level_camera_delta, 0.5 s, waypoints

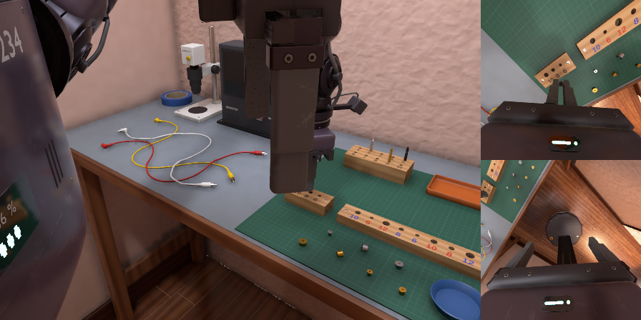R 19 103 234, 0 100 0, 11 0 -99, 110. L 117 358 565, 0 100 0, 17 0 -99, 9. Camera 421, -1 48 88, 100 2 0

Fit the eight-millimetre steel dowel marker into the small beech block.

R500500500500500500500 L514511522500500500498
